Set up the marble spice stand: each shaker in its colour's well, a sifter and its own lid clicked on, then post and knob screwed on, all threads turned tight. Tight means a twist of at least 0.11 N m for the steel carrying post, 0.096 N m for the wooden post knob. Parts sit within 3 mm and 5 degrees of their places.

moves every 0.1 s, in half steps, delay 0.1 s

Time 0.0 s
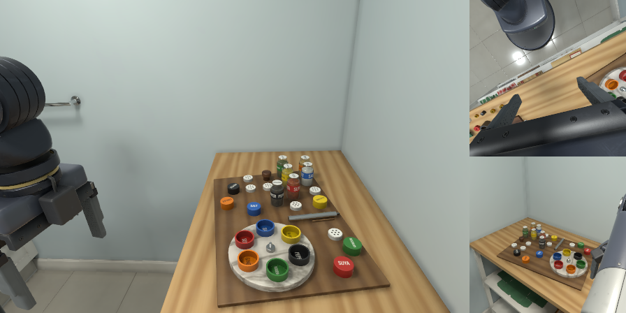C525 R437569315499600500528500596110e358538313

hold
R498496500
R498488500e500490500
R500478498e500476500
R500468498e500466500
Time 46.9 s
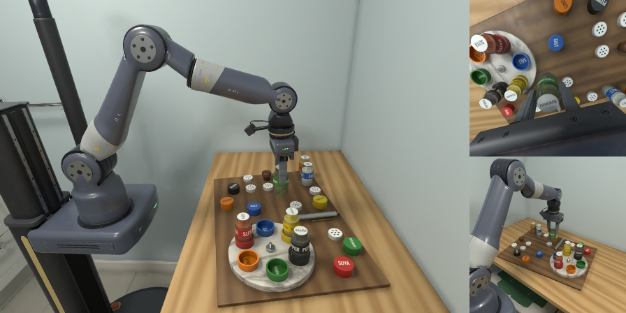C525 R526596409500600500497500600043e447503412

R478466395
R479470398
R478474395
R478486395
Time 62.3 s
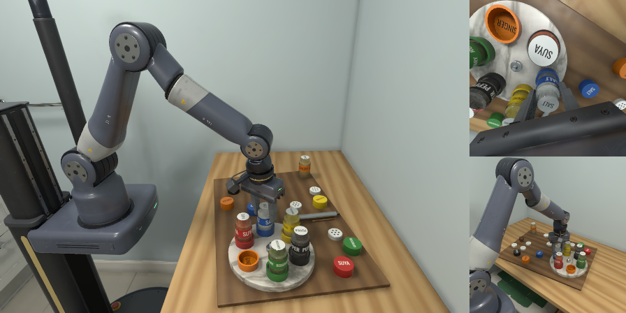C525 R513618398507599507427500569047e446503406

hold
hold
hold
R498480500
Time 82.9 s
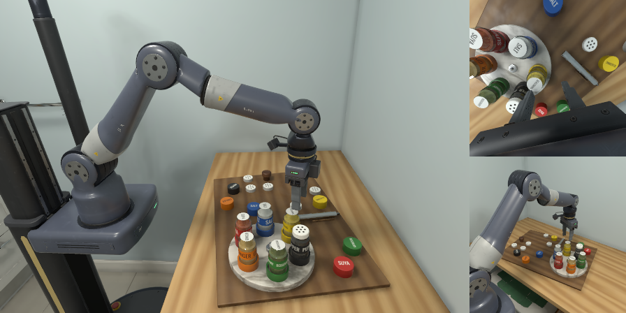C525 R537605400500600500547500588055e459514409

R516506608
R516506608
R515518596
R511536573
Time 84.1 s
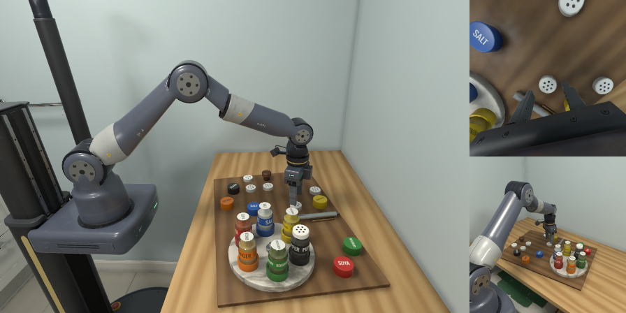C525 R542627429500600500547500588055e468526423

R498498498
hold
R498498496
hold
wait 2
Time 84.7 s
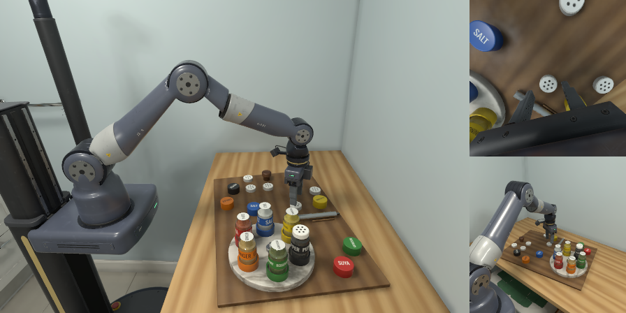C525 R542627429500600500547500588055e468526423

R498516500
R498534500
R498540500
R498530500
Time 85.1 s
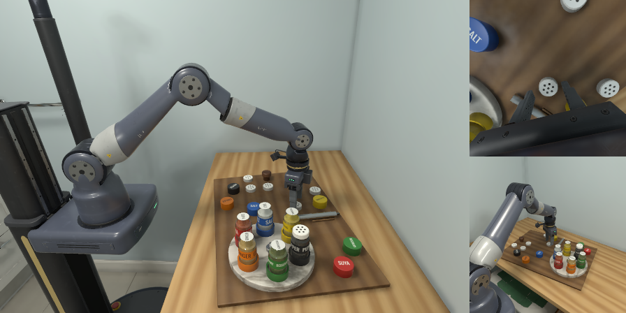C525 R542633429500600500547500588055e470529423

R498516500
hold
hold
hold
R498498498500500500470
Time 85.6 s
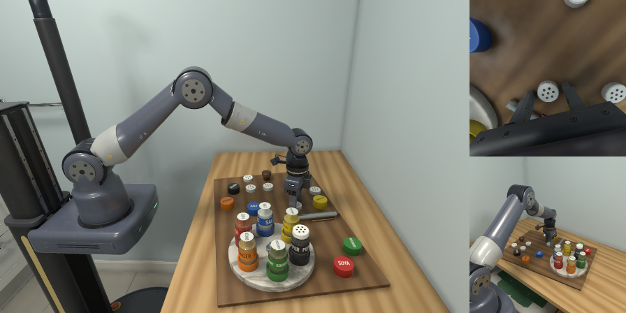C525 R542635429500600500547500588055e471530423

hold
hold
hold
hold
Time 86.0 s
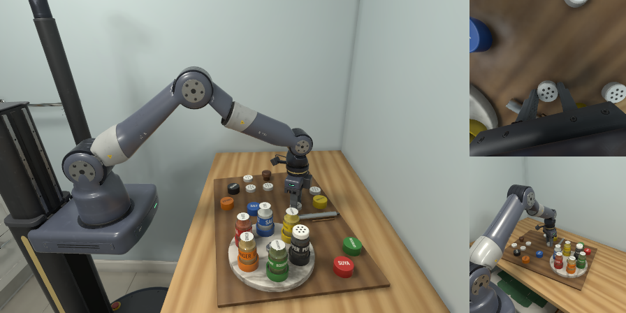C525 R542635429500600500547500588038e471530423

hold
R498486498
R498468498
R493444487
R488422473
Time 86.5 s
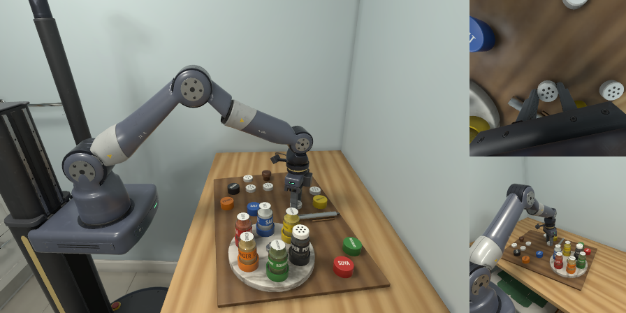C525 R542631429500600500547500588038e469526423

R484416452
R478424430
R472436415
R471442407
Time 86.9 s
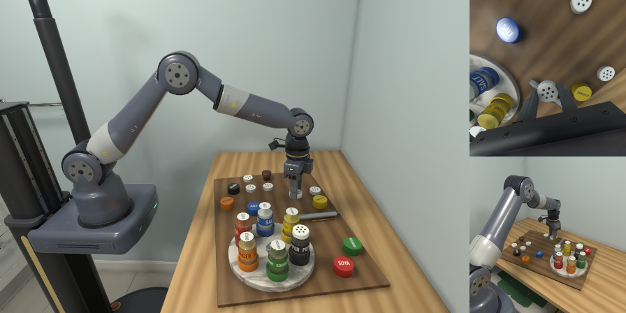C525 R539614417500600500547500588038e461516416

R471448405
R470450409
R473462419
R480484438
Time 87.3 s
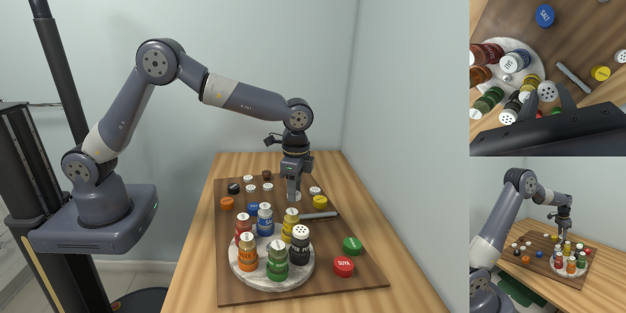C525 R533603397500600500547500588038e455510407

R486508460
R492524477
R497524492
R498512498
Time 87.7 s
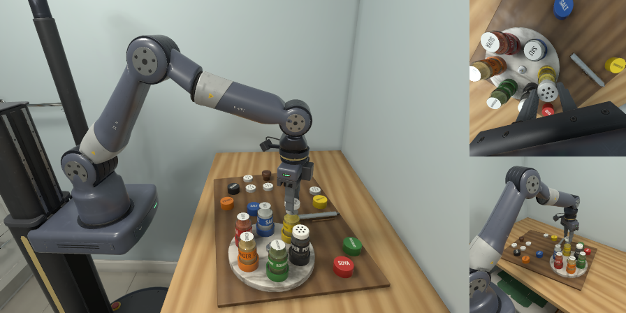C525 R530606389500600500547500588038e455511404

hold
hold
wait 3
R498498502
hold
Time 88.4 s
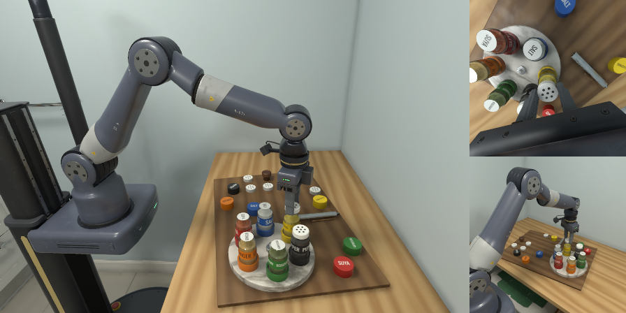C525 R530607390500600500547500588038e455511404

hold
hold
R496502500
R496508500
R498512500
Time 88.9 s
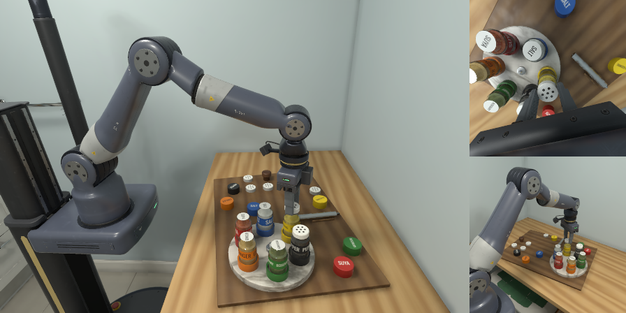C525 R530607390500600500547500588038e455511404

R498516500
R498526500
R498532500
R498526500
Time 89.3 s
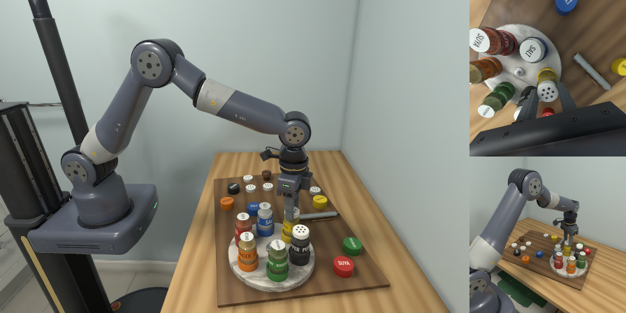C525 R530611390500600500547500588038e456512404

R498528500
R496516500
R496504500
R496502500
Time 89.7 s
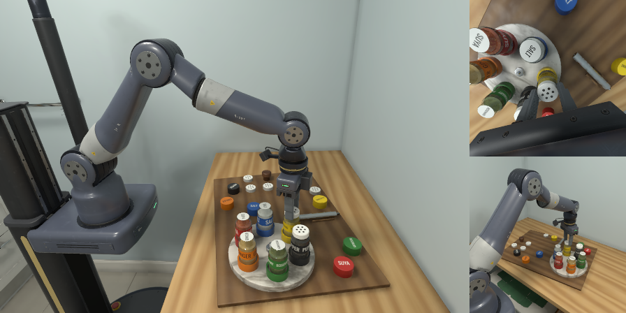C525 R530611390501600500547500588038e456512404

hold
hold
R498512500
R498522500
R498528500
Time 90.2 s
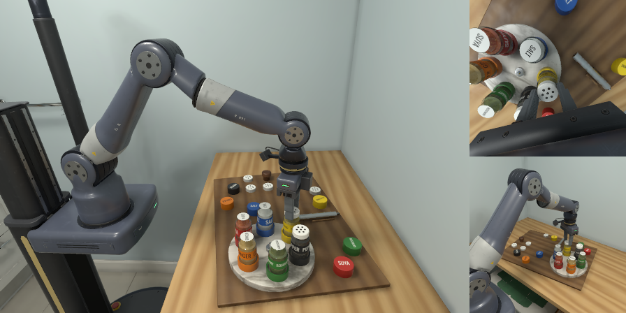C525 R530611390501600500547500588038e456512404

R498534500
R496536500
R496532500
R496514500
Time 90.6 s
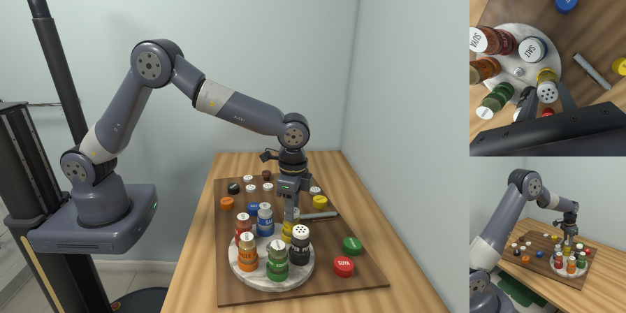C525 R530612390501600500547500588038e457512404

R496498500
R496496500
hold
R498496500
hold
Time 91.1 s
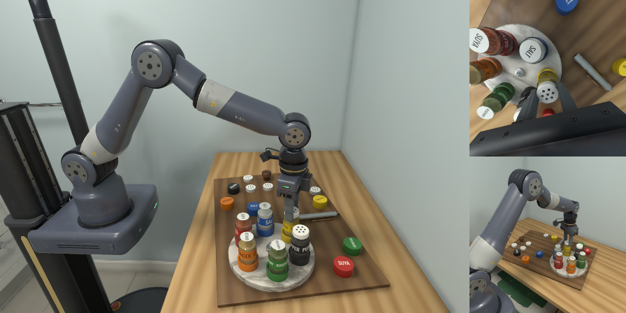C525 R530611390500600500547500588038e456512404

R498496500500500500517
hold
hold
hold
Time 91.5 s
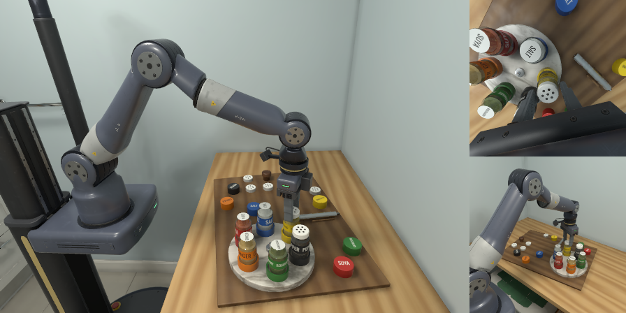C525 R530611390500600500547500588055e456512404

R498496500
R498482502
R495466506
R490458521
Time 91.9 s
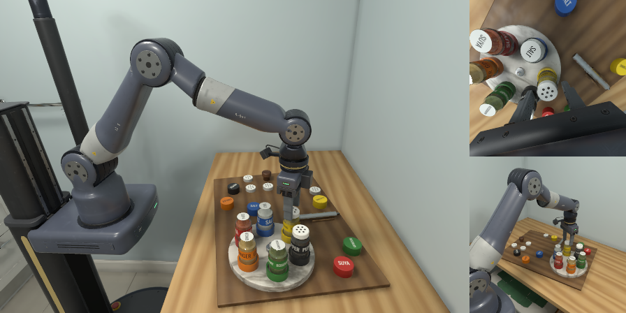C525 R530607390500600500547500588055e455511405

R485462537
R476482558
R471504576
R470518586
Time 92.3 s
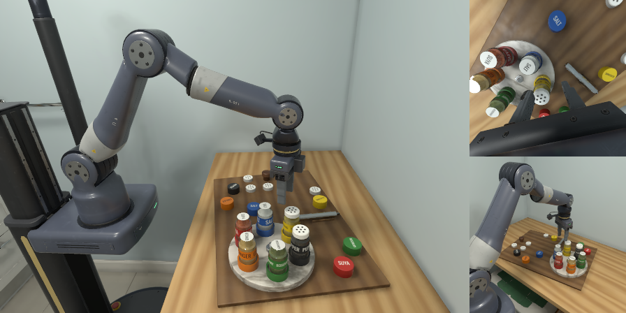C525 R526603402500600500547500588055e450506410

R467522591
R467526593
R467526593
R467526593
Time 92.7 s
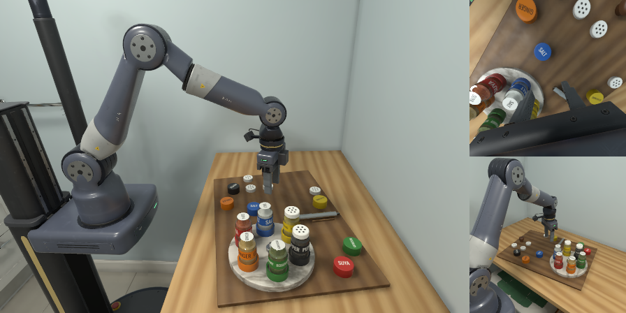C525 R519609422500600499547501588055e448504419

R465524593
R465524593
R468524589
R467526591
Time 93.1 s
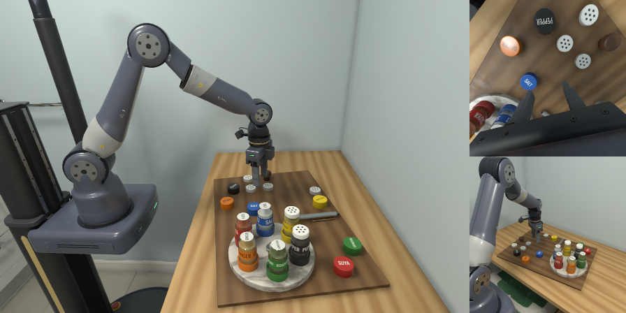C525 R512615443500600499547501588055e447504429

R468528589
R473536572502500498500
R481542550
R489540527
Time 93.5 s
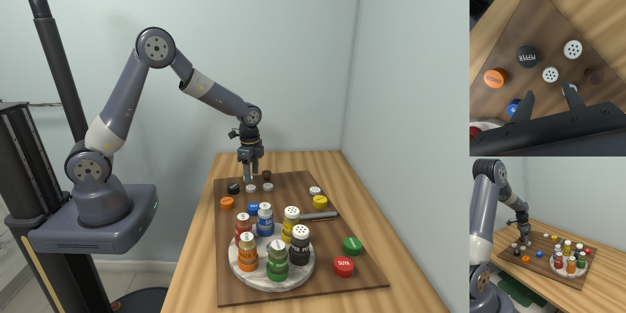C525 R507623459500600500547500588055e447506437

R495532510
R498516502
R498504500
R498498498
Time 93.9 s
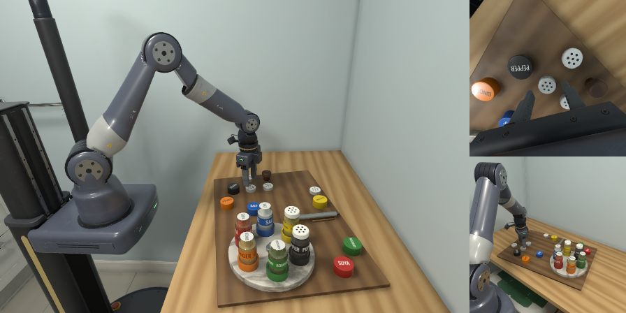C525 R506627461500600500547500588055e449509439

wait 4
R498498496
hold
hold
hold
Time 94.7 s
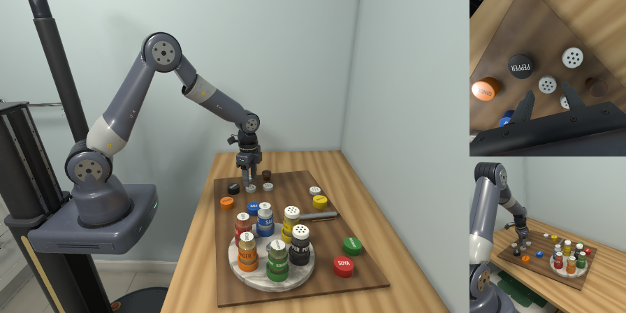C525 R506627460500600500547500588055e449508438

R500516498
R500534496
R500538496
R498530498
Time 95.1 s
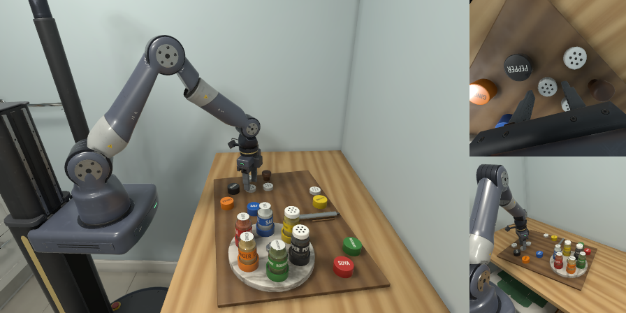C525 R507633460500600500547500588055e452511439

R498516500500500500500
hold
R498498498
hold
R498498498500500500470
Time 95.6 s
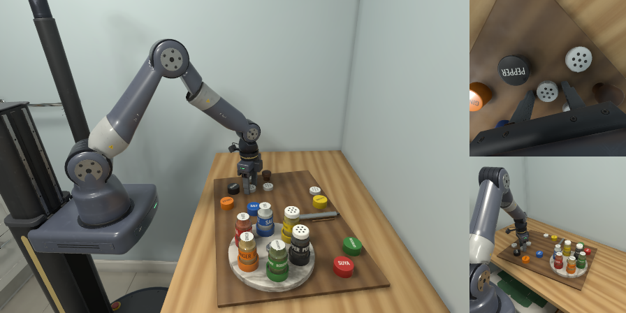C525 R507635460500600500547500588055e454513440

hold
hold
hold
hold
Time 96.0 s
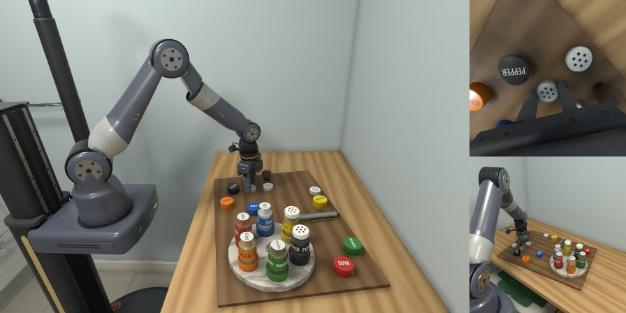C525 R507635460500600500547500588038e454513440

hold
R498496498
R497480492
R496462482
R492456455
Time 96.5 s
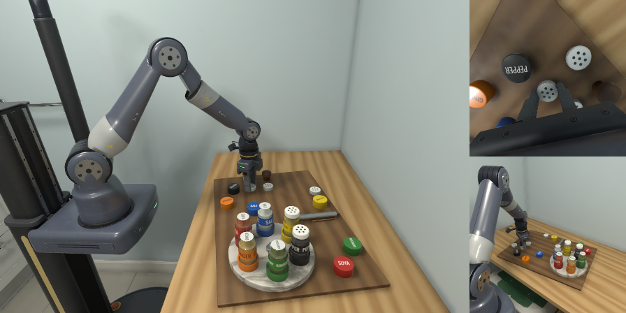C525 R506631458500600500547500588037e451510438

R491456427
R488456409
R485454398
R486456396
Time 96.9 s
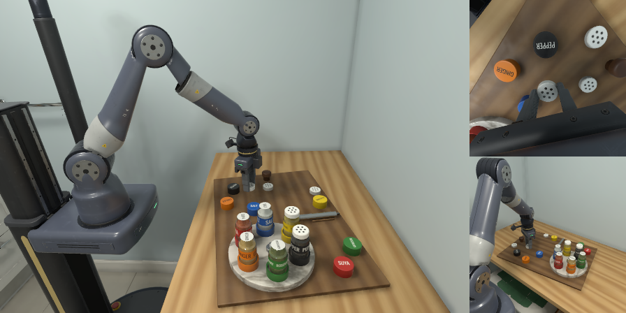C525 R504621440500600500547500588037e445502428

R486456396
R488456396
R488454396
R486454396
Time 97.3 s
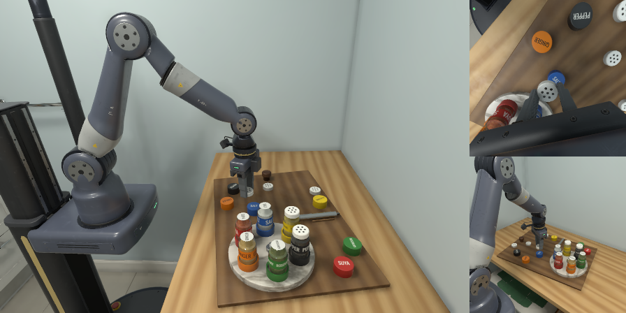C525 R502612417500600501547499588037e437497417

R485456398
R487456398
R489460405
R490476419
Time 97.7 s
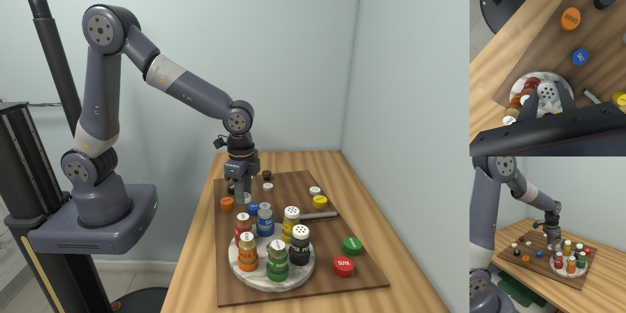C525 R499603396500600501547499588037e431494409

R492498439
R495518463
R498528484498500500500
R498520496
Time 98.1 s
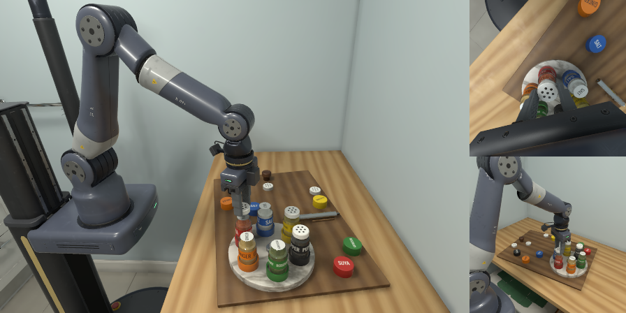C525 R498605387500600500547500588037e432495405

hold
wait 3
R498500500
R498500502
hold
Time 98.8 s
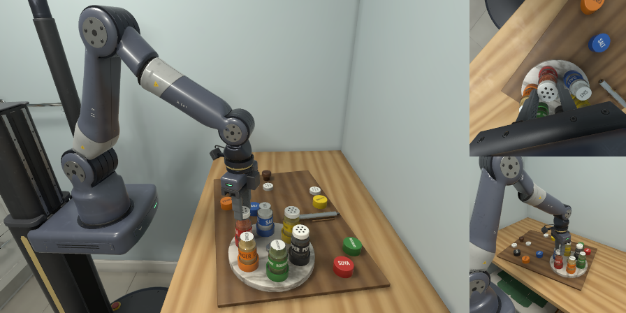C525 R498606387500600500547500588037e433495405

hold
hold
R498504500
R498510500
R500514500
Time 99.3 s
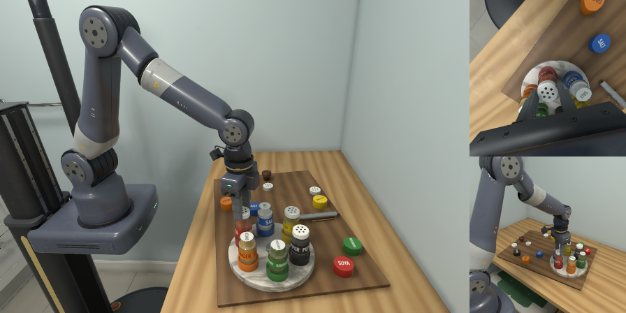C525 R498607387500600500547500588037e433496405

R500516500
R498524500
R498530500
R498528500
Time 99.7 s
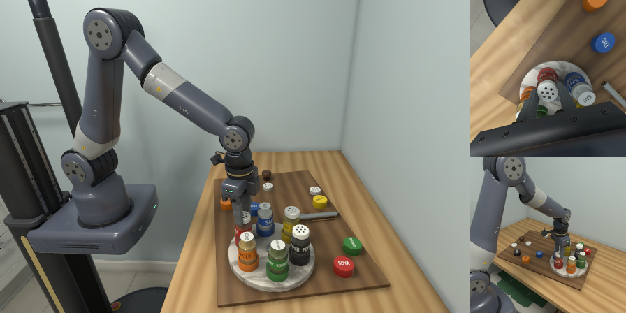C525 R498611387501600500547500588037e436497405

R498528500
R498516500
R498502502
R496498502
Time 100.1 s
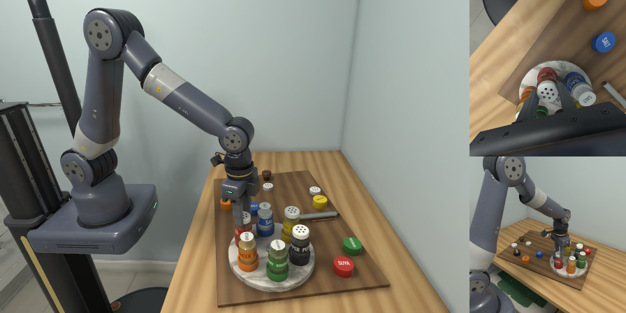C525 R498611387501600500547500588037e435497405

hold
R498498500
hold
R498498500500500502517
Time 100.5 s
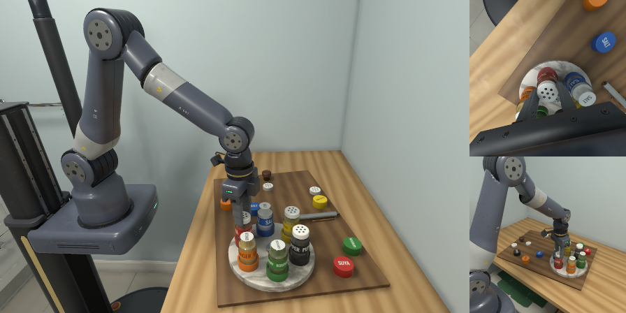C525 R498611387501600500547500588037e435497405

hold
hold
hold
R498496500
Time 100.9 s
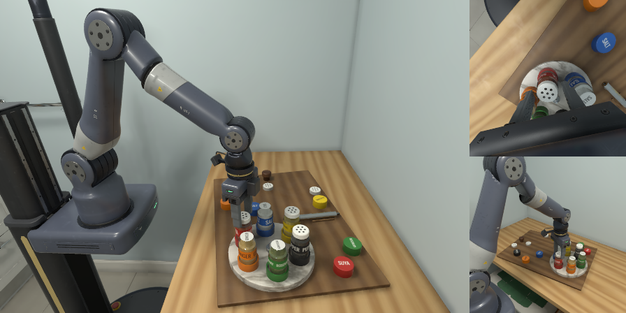C525 R498611387500600499547501588054e436497405

R498478500
R498460502500502498500
R501454510
R506460521502502500500
